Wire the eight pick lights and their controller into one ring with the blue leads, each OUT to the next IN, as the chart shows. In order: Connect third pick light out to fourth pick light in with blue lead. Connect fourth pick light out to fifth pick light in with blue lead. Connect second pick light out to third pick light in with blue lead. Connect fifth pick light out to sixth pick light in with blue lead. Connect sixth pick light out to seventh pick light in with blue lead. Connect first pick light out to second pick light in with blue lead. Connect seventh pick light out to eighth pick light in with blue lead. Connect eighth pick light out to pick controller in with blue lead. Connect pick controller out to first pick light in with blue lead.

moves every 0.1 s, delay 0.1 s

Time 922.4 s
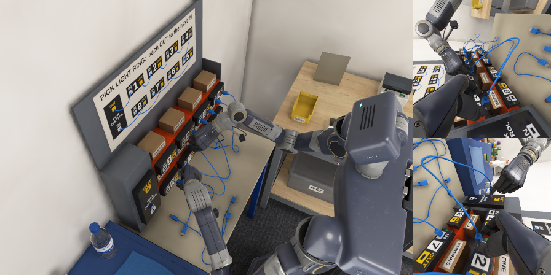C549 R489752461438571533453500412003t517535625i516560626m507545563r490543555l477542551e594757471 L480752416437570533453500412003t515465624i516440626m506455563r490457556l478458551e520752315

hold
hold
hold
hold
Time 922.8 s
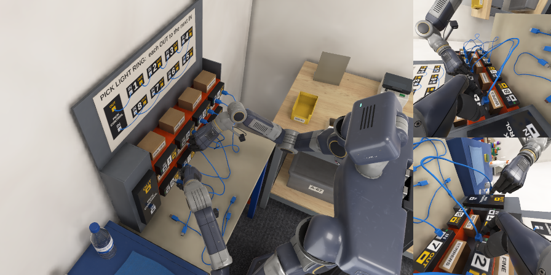C549 R489752461438571533453500412003t517535624i516560626m507545563r490543556l477542551e594757471 L480752416437570533453500412003t515465624i516440626m506455563r490457556l478458551e520752315

hold
R500499501500497500500
R498498502500495501500
R498498502500496501500
R498498502501496500500
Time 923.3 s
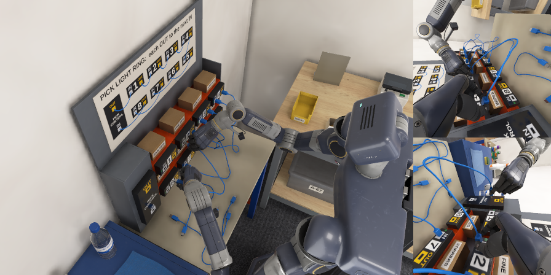C549 R489751461436570531457500410003t517535624i516560626m507545563r490543556l477542551e593756471 L480752416437570533453500412003t515465624i516440626m506455563r490457556l478458551e520752315

R498499502502496500500
R497499502502497499500
R496499502504496498500
R495499503505494498500
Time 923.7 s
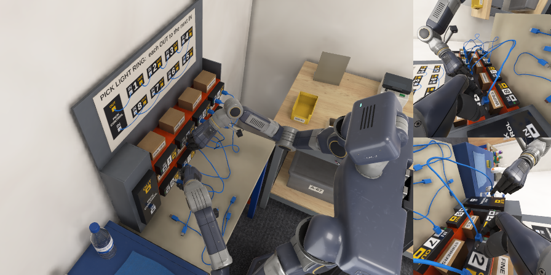C549 R487751462435570529462503408003t517535624i516560626m507545563r490543556l477542551e592754472 L480752416437570533453500411003t515465624i516440626m506455563r490457556l478458551e520752315

R494499504505495498500
R493498506504496499500t499520493i503477491e493487507
R493499506503498499500t499523491i504474489
R493499508502499500500t499526489i506471486
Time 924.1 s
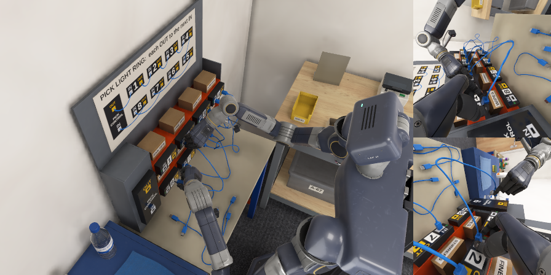C549 R485751463435570529469510405002t519536624i515560626m507545563r490543556l477542551e589750475 L480751416437570533453500411003t515465624i516440626m506455563r490457556l478458551e520752315

R493500509t498529487i506468484
R493500510t498531485i507465481
R492499509t498532484i508463480
R493498507i507463480
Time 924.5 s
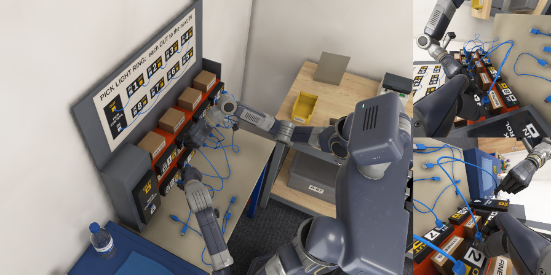C549 R484751464435571528471511405001t520537624i516561626m507545563r490543556l477542551e587748475 L480751415437570533453500411003t515465624i516440626m506455563r490457556l478458551e520752315

R494498507t500532484
R495499508
R498500505499504502500
R500500501497506503500
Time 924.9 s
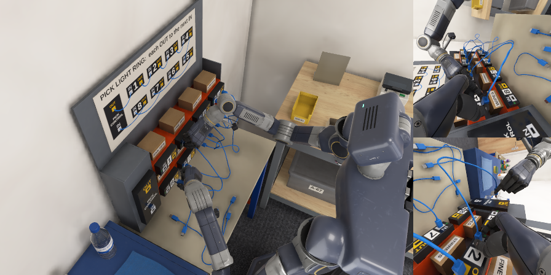C549 R484751464435571528471511405001t521537624i516561626m507545563r490543556l477542551e587747475 L481751415437570533453500412003t515465624i516440626m506455563r490457556l478458551e520752315

R503501499495507503500
R504501497494507503500
R504500497
Rt503533483i508464481
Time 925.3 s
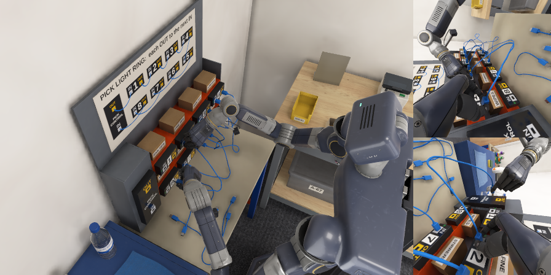C549 R484751464435570529462503408001t518536624i515560626m507545563r490543556l477542551e590751474 L480752416437570533453500412003t515465624i516440626m506455563r490457556l478458551e520752315

hold
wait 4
L502499499
hold
Rt505534483
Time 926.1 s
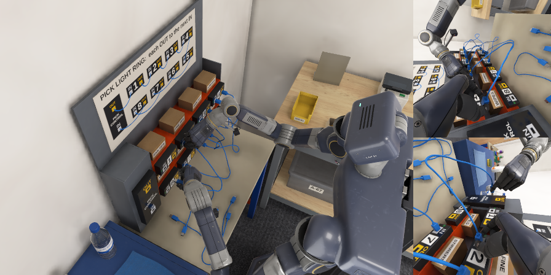C549 R484751464435570529461503408001t518536624i515560626m507545563r490543556l477542551e590752473 L480752416437570533453500412003t515465624i516440626m506455563r490457556l478458551e520752315

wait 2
Rt502518493i503481493
Rt499500500i500499500
Rt500499500i500501500
Rt500498500i500503500
Rt501497499i500503499
Rt500493499i500507499m500500502r500499502l500499501
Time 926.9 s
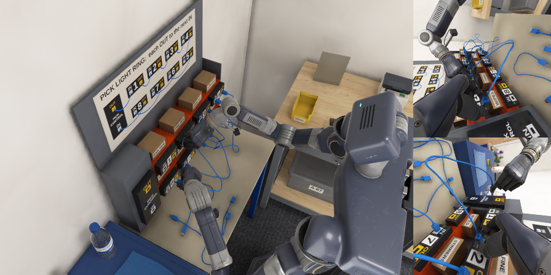C549 R485751463435570529461503408006t517533625i515562626m507545563r490543556l477542551e590752473 L480752416437570533453500412003t515465624i516440626m506455563r490457556l478458551e520752314

Rt499488500i500510499m500501504r500500504l501498504
Rt498490501m500499504r500499504l501499503
Ri500504500m499500506r500498506l501498505
Rt499498500m499500506r500498505l500500503
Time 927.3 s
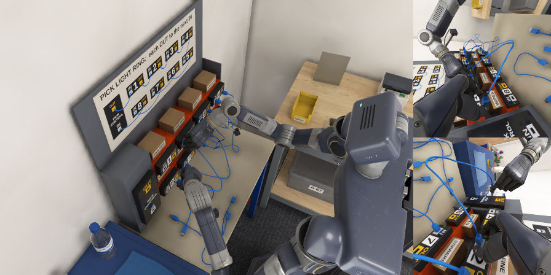C549 R485751463435570529461503408021t516523624i515572625m507545566r490542559l478541554e590752473 L480752416437570533453500412003t515465624i516440626m506455563r490457556l478458551e520752315

Rm500500505r500500503l500500502
Rm500499504r500500502l500500502
Rt499500500r500500502
hold
R505496498499502501500 L503499505
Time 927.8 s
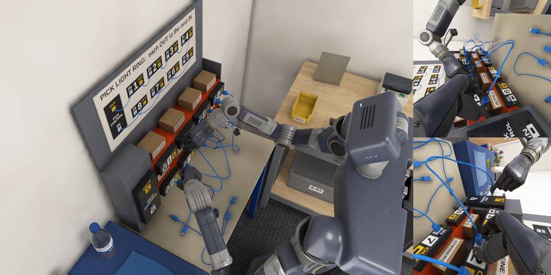C549 R485751463435570529461503408022t516521624i515573625m506544573r490541565l478540558e590752473 L480752416437570533453500412003t515465624i516440626m506455563r490457556l478458551e520752315

R511490494498505501500l501500501 L505499515
R520485491498506501500 L508499528
R529483490499505500500l501499501 L511499540
R538485491499503500500 L510499545
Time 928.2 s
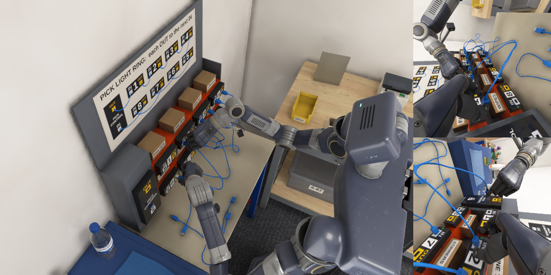C549 R489747461436570531456500410022t515521624i515573625m506544574r490541566l479540559e592754473 L482752422437571533453500411003t515465624i516440626m506455563r490457556l478458551e517751319

R545486493 L505499543t503480493i503520493e487486532
R548487500 L499499534t504477491i504523490
R547489509 L492499522501500500500t504474489i505526488
R539492514500500499500 L490499512t504471487i506529486
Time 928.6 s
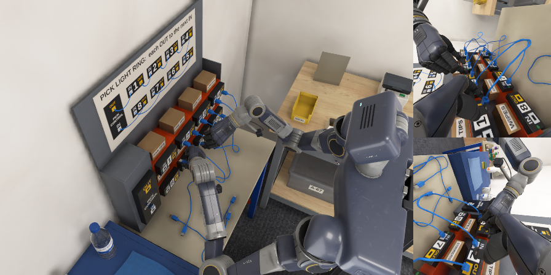C549 R507741459437570533454499411022t515521624i515573625m506544574r490541566l479539560e601759473 L483752440437571532453499411003t516465624i515440626m506455563r490457556l478458551e512746333

R528495514 Lt503472488i505527487
R516498510 Lt502480492i503520492m500500499r500499499l500500499
R507499505 Lt502484494i503516494
hold
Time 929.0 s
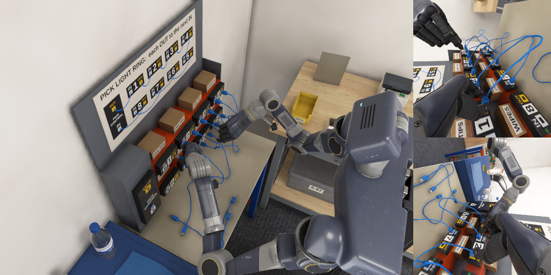C549 R520739465437570533454500411022t515521624i515573625m506544574r490541566l479539560e608761473 L481752444437571533454500411002t516465624i515440626m506455562r490457556l478458551e511744335

Ll501500500
hold
hold
hold
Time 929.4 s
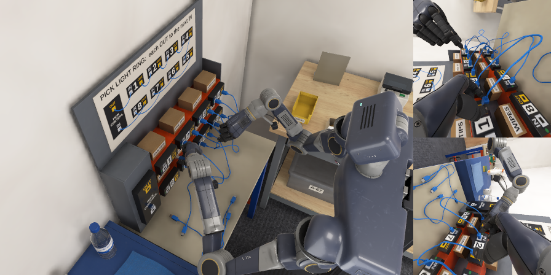C549 R520739465437571533454500411022t515521624i515573625m506544574r490541566l479539560e608761474 L481752444437571533453500411003t516465624i516440626m506455562r490456555l478458550e511744335

L500499499
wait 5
L501500499
hold
L499499500500501499500
L496499500501503498500
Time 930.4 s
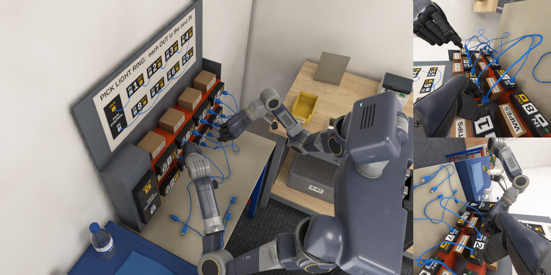C549 R520739465437571533454500411022t515521624i515573625m506544574r490541566l479539560e608761474 L481752444437571533453500411003t516465624i516440626m506455562r490456555l478458550e511744335

L495499501501504499500
L495499501500503500500
L496498502498504502500
L495499502496505503500
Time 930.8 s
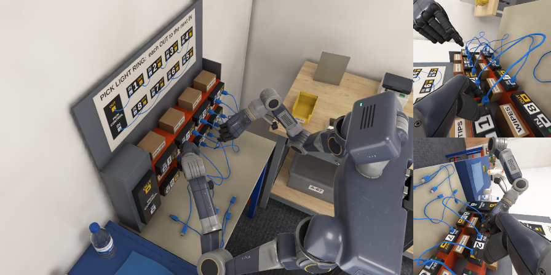C549 R520739465437571533454500411022t515521624i515573625m506544574r490541566l479539560e608761474 L478752444440571536450501414003t516465624i516440626m506455562r490456555l478458550e511743336

L494499502495506503500
L493498502496505503500t500482494i502518493m500500501r500501501l500500501
L491499502497503502500t500479492i503522491
L490499501t500476490i504525489
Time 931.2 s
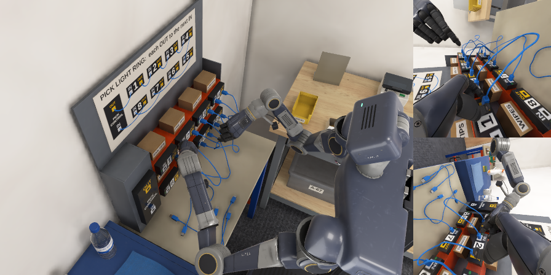C549 R521739465437571533454500411022t515521624i515573625m506544574r490541566l479539560e608761474 L476751445440571537443494418003t518465624i516440626m506455562r490456555l478458550e509739338

L489499500500500501500t500473489i505528487
L488500500500500501500t500471487i506531485
L488500501t499468485i505535482
L489499502
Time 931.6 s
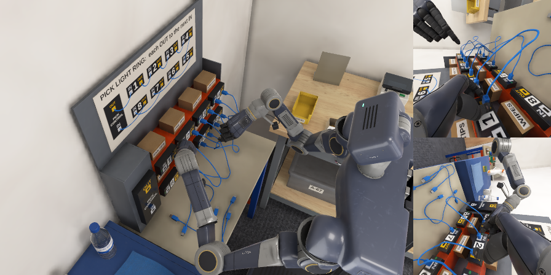C549 R521739465437570533454500411022t515521624i515573625m506544574r490541566l479539560e608761474 L475751446441572537441492420001t520464624i517440626m506455563r490457556l478458551e508738340

L491498501
L490499499
L492500499502498501500
L497501499503495500500t500469484
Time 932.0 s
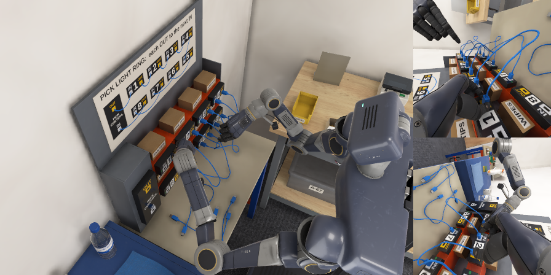C549 R521739465437571533454500411022t515521624i515573625m506544574r490541566l479539560e608761474 L474751446441572537440492420001t520463624i517439626m506455563r490457556l478458551e508737340

L501501499504494499500
L504501498505493497500
L505501498505494497500
Lt502470486i505532484
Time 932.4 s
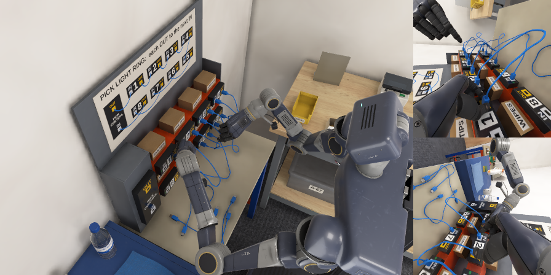C549 R520739465437571533454500411022t515521624i515573625m506544574r490541566l479539560e608761474 L475751446440571536446498416001t518464624i516440626m506455563r490457556l478458551e509740338

Lt504469485i506533483
Lt504467484i506534482
Lt505467483
R502500498499502500500t500501500i500499500 Lt502482493i503518493
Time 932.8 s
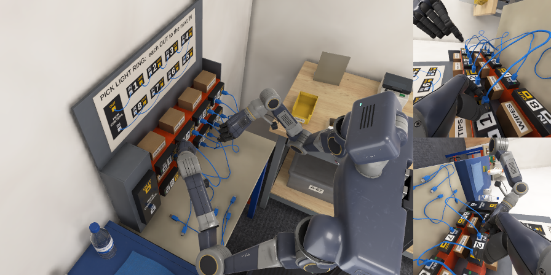C549 R520739465437571533454500411022t515521624i515573625m506544574r490541566l479539560e608761474 L475751446440571536449500414002t516464624i515440626m506455563r490457556l478458551e510742338

R503502498497505499500t501510498i501490498m500500499r500500499l500500499 Lt501500500i501500500
R505504497494509498500t500503500i500497500m500500501r500499500l500501500 Lt500502500i500499500
R506505497491512497500t500508499i500493499m500499500l500500499 Lt500503500i500498500
R507506497490514496500t501517495i502484495m500500498r500500498l500500498 Lt501503500i500497500
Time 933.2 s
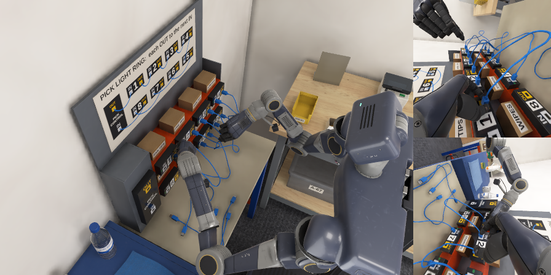C549 R521740465441573534447496415013t515527624i516567625m506544573r490540565l479539559e609762472 L475751446440571536449500414005t516466624i516438626m506455563r490457556l478458551e510742338

R507507497490514496500t500503500i500497500m500501500r500501500l500499500 Lt500507500i499493500m500500502r500501502l500501501
R507507496490515496500t500493502i499506502m500500501r500500501l500500501 L504496497t500511500i500490499m500500504r500500504l501502505
R508507497489515496500t499488503i498511503m500500502e503505494 L510489492t499509500m500501504r500501504l500501503e497496494
R508507497489515496500 L515485484500498501500i500496500m500501507r500503504l501502505
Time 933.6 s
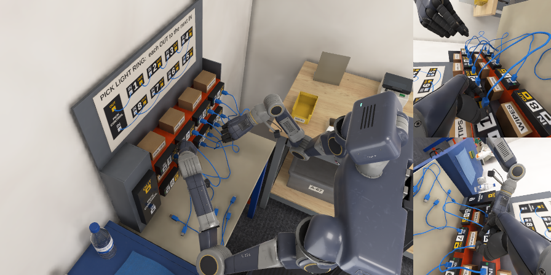C549 R524744464453582533430488430006t515532623i516563624m506544573r490540565l479539559e609765468 L476751446440571536448500414015t516473624i515431626m506455564r490458558l478459553e510742337

R508507497490515496500 L518485474500495501500m500501507r500502504l501501504
R507507496490514496500 L520489465500491500500r500501505
R507507497490514496500 L519494457500489500500l500500502
R507507498490515496500 L515501458500488500500m500500502
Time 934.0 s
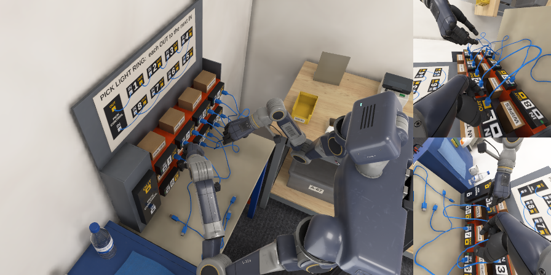C549 R528748462465589528415483450016t515525624i515568625m506544574r490540566l479539560e610767465 L484745435437571532455500411022t516478624i515427626m506457572r490460564l479461558e511743330

R508507498489515496500 L509508466500488500500l500500501
R508508498489515496500 L504513473499487500500
R507508498490515497500 L501516477499484500500
R507508498490515496500 L499518479500482500500
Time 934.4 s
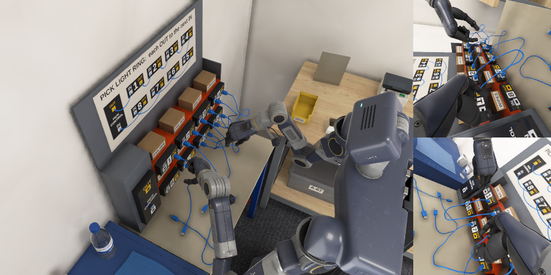C549 R531751461476595520405482474016t515525624i515568625m506544574r490540566l479539560e611770462 L488748419432571520472500404022t515479624i515427626m506457574r490460566l479461559e518751320

R508507498490514496500 L498521479500482500500e517517495
R508507498490514496500 L496523479499482500500e519517495
R508508499489515496500 L495525479500482500500e523519497
R508508499489515496500 L495526479500482500500
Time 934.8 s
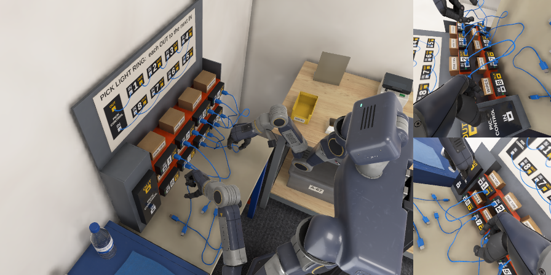C549 R534755460485598509401485498016t515525624i515568625m506544574r490540566l479539560e611771458 L486757410429571501499500400022t515479624i515427626m506457574r490460566l479461559e526759318

R508508498490515496500 L494526478499482500500
R508508498490514496500 L494526479499482500500
R508508499490514496500 L494527479500481501500
R507506499491513497500 L494526481500481501500
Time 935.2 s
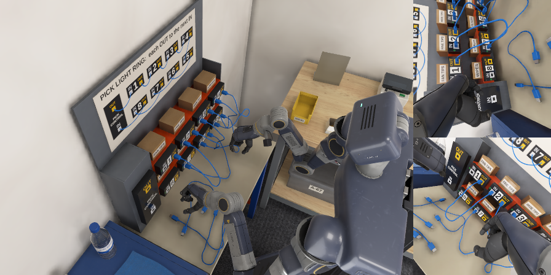C549 R538759459491599495403493522016t515525624i515568625m506544574r490540566l479539560e612773455 L483769400432571482526500403022t515479624i515427626m506457574r490460566l479461559e537768317

R506505499494510498500 L494525484500482500500
R504503499496505498500 L495525488500482500500
R502501499498502499500 L496525491500482500500
L497525495500482500500
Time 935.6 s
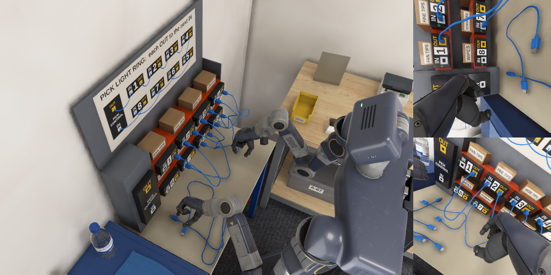C549 R540761459494599486407499537016t515525624i515568625m506544574r490540566l479539560e612774453 L480780392439571464552501414022t515479624i515427626m506457574r490460566l479461559e546773320

L498525499499482500500
L498524503499482500500
L498523506500482500500
L499523509501482500500
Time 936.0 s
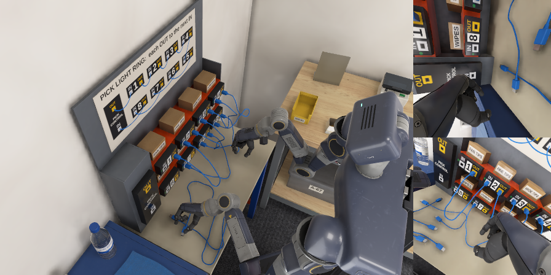C549 R540761459494599485407500537016t515525624i515568625m506544574r490540566l479539560e612774453 L479792391452571448573500432022t515479624i515427626m506457574r490460566l479461559e544773327

L500522510500482501500
L501520510500484501500
L503519511500486500500
L505517512501489500500
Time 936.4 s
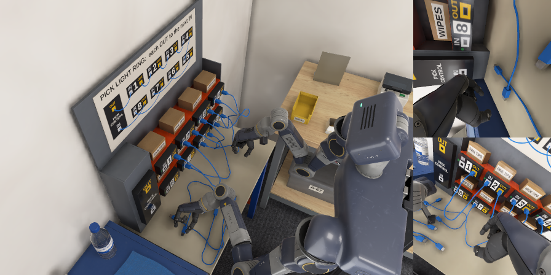C549 R540761459494599485407500537016t515525624i515568625m506544574r490540566l479539560e612774453 L479802395466570437588500453022t515479624i515427626m506457574r490460566l479461559e538770338

L506514512501491500500
L505510508500494500500
L503504503500497500500
hold
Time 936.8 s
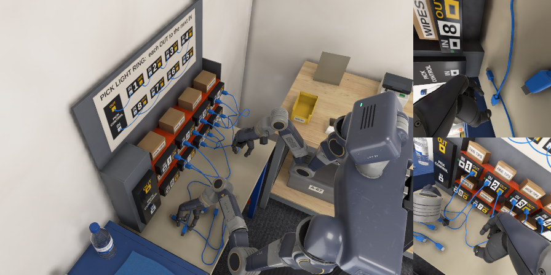C549 R540761459494599485407500537016t515525624i515568625m506544574r490540566l479539560e612774453 L482808399476570433594500466022t515479624i515427626m506457574r490460566l479461559e536767348

hold
hold
hold
L500500500
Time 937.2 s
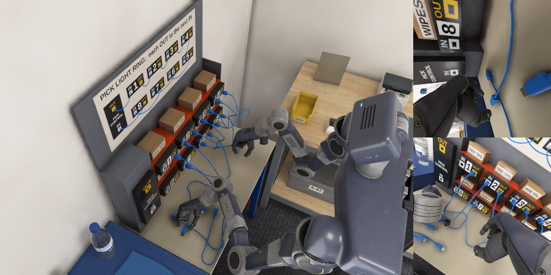C549 R540761459494599485407500537016t515525624i515568625m506544574r490540566l479539560e612774453 L482808399476571433594500467022t515479624i515427626m506457574r490460566l479461559e536767348

hold
hold
L500500499
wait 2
L500506499t500496500i500506499
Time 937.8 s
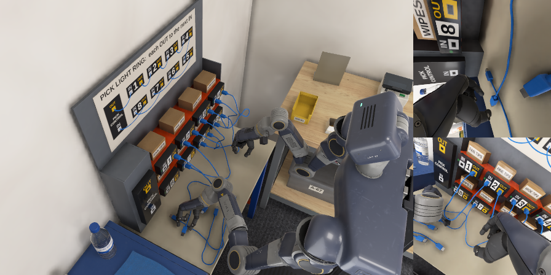C549 R540761459494599485407500537016t515525624i515568625m506544574r490540566l479539560e612774453 L482809400476571433594500467022t515479624i515427626m506457574r490460566l479461559e536767348

L500514499t500495500
L501516499i500505500
L501513499t500497499i500503499
L501507499t500489497i501512497m500500498r500500498l500500498
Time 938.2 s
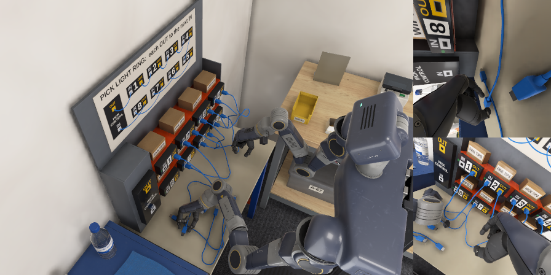C549 R540761459494599485407500537016t515525624i515568625m506544574r490540566l479539560e612774453 L481814400476571433594500467015t516474624i515432625m506457574r490460566l479461559e537767349

Lt500498499i500503499m499500500r499500500l501500500
Lt501492499i501508499m500500498r500500499l500500499
Li501505499m500500497r500500497l501500497
Lt500497500i500503500l501500497
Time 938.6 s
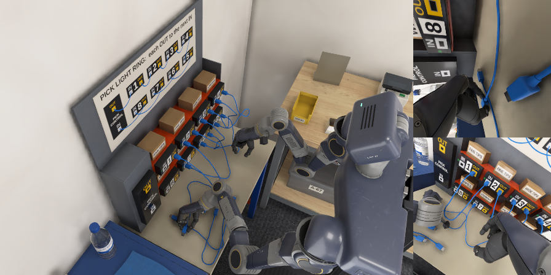C549 R540761459494599485407500537016t515525624i515568625m506544574r490540566l479539560e612774453 L482815399476571433594500467005t515468623i516439624m506457573r490460565l479461558e537768349

Lt501493498i501507498m500500497r500500497
L500499499t501491497i501509497m500500497r500500497l500500498
L499491496t501488496i501512496m500500497l500500498e495498496
L497482493500501500500t501488497i502512496m500500497r500500497l500500498
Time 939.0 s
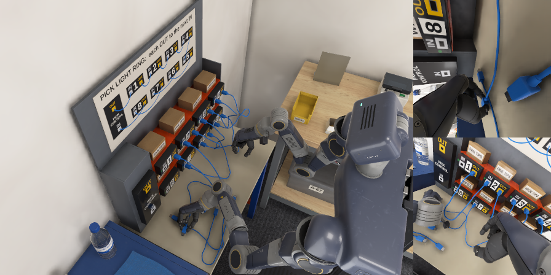C549 R540761459494599485407500537016t515525624i515568625m506544574r490540566l479539560e612774453 L482815399476571433594500467003t515467623i516440624m506456568r490460561l479461555e537768349

L497477492499502500500m500500497r500499497l500499498
L499474491498504502500m500500497l500499498
L502468490495508506500t501488496m500500497
L504462489493510508500t502486495i502514495m500499498r499499499l500499499
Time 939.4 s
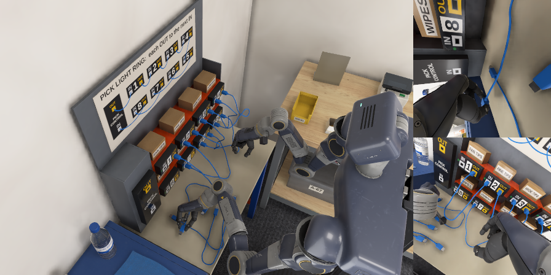C549 R540761459494599485407500537016t515525624i515568625m506544574r490540566l479539560e612774453 L480804396471569433593502462003t515467623i516441624m506456565r490459557l479460552e536768344

L505459489492512509500l500499499
L505459490492512509500t502483494i503518493m500499499r500499499
L506459493492512509500t502480492i503521491r500499499e497499484
L506457496492512509500t503477491i504524490r500498499e493496487
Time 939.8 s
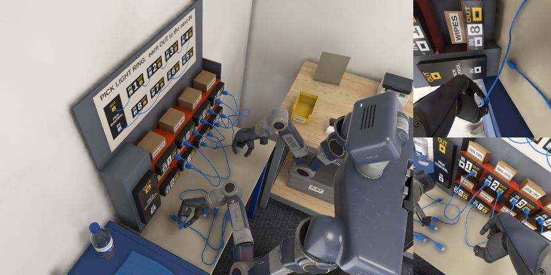C549 R540761459494599485407500537016t515525624i515568625m506544574r490540566l479539560e612774453 L481786392451556433583508446003t515466623i517441624m506455563r490458556l478459551e537770336

L506455499492511509500t503473489i504526488e491494492
L507455502492511508500t503475490i505525489e489492496
L508455505493511508500t503478491i504522490e486490499
R501500499 L508454506493510508500t502481493i503519492l500499499
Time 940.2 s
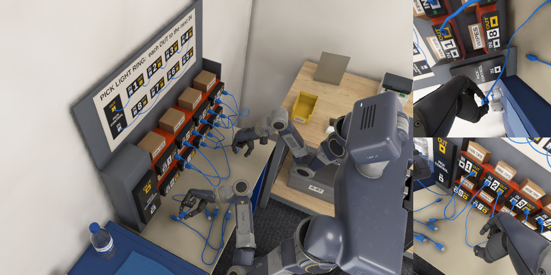C549 R540761459494599485407500537016t515525624i515568625m506544574r490540566l479539560e612774453 L483766393433541438571511430003t515466623i516441624m507455563r490457556l478459551e534767332

R499502494499503502500 L508454507493510508500t501488496i501512495r500500499
R497505488497507504500 L508455508493510508500
R495508481495511506500 L508455507493510508500t502488496
R493511476494514507500 L508455507493511508500i502513496e480482505
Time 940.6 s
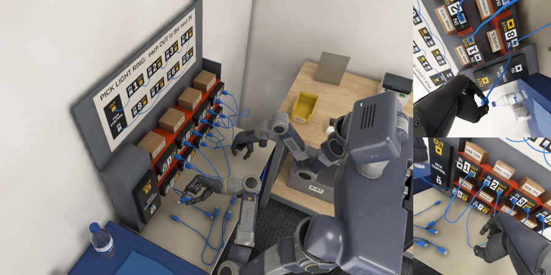C549 R539763455489598483410497544016t515525624i515568625m506544574r490540566l479539560e613775449 L486746397420526446558511419003t515466623i516441624m507455563r490457555l478458550e527762333

R493512474493515508500 L508455506493511507500e479480505
R493512473493515509500 L507454506494511507500e481480505
R492512474494515509500 L506454505494510508500e483479504
R492512474494515508500 L505454504494510508500t502487495i503515494r500500501e483478503
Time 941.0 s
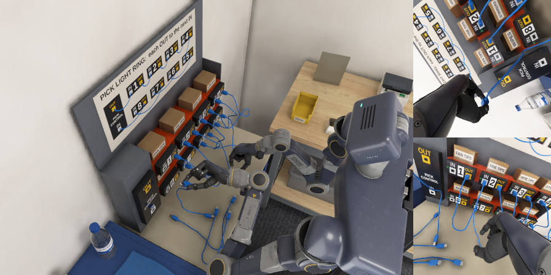C549 R535768444473593477423493563016t515525624i515568625m506544574r490540566l479539560e621779435 L488725400410512458543508410003t515466623i516440625m507455563r490457555l478458550e519754336

R493513474493515508500 L504454502494510507500t501488496i502513495e483477502
R493513474493516508500 L503455501494509507500t502487495i503515494
R492513474493516508500 L502461500495508506500t502482494i503517493l500501501
R492513474493515509500 L502470499497506505500t503479492i504520491
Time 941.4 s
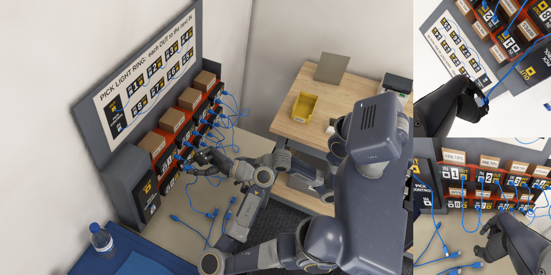C549 R530774433456587477441492580016t515525624i515568625m506544574r490540566l479539560e631780425 L489705402404499471529504404003t515467623i516441624m507455563r490457556l478458550e511744337

R493513473493515509500 L501479498498504503500t503476490i503523489
R493513473493515508500 L502484499498503502500t503478491i502522490l501500500
R491513475493516508500 L501486500499502502500t503486495i497514494m500499499r500499499
R489513477493515508500 L501486500499502502500t505489497i500512496
